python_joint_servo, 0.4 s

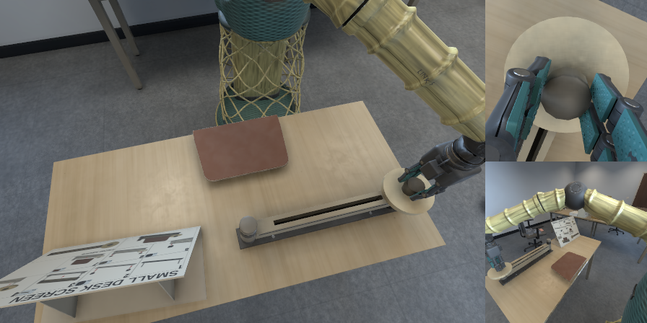R joints 112 -17 46 56 -40 -67 129, 827 296 897, 0 -1 -100, 97 24 0, 41. Torso joints 585. Base. Camera 1043 -153 1507, -46 2 -89, 7 100 -1
arm.servo_j([1.960, -0.291, 0.795, 0.981, -0.697, -1.162, 2.244])
arm.gripper.move(0.041)
torso.move(0.585)
base.move(0.000, 0.000, 0.000)

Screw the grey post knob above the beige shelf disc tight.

arm.servo_j([1.961, -0.292, 0.793, 0.981, -0.693, -1.161, 2.259])
arm.gripper.move(0.060)
